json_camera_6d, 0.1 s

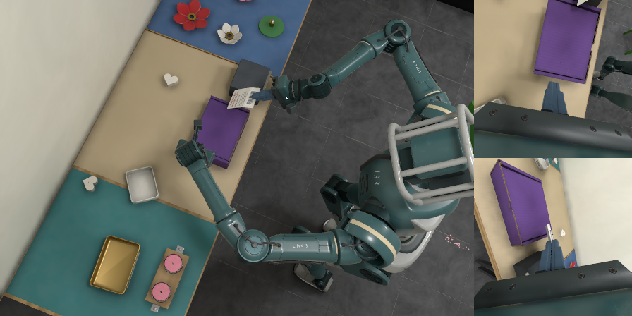R 63 -197 1623, -90 10 42, -42 -47 -78, 0. L -117 -18 1583, 6 -3 100, 93 37 -4, 0. Base. Camera 1618, 8 -34 -94
{"right": {"position": [0.063, -0.197, 1.623], "rotation": [-0.121, 0.878, -0.463, -0.417, -0.468, -0.779], "gripper": 0.000}, "left": {"position": [-0.117, -0.018, 1.583], "rotation": [0.372, -0.927, -0.052, 0.926, 0.374, -0.042], "gripper": 0.000}, "base": [0.000, 0.000, 0.000]}

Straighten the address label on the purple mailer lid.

{"right": {"position": [0.024, -0.165, 1.611], "rotation": [-0.127, 0.873, -0.472, -0.426, -0.477, -0.769], "gripper": 0.000}, "left": {"position": [-0.117, -0.018, 1.583], "rotation": [0.372, -0.927, -0.053, 0.926, 0.374, -0.042], "gripper": 0.000}, "base": [0.000, 0.000, 0.000]}
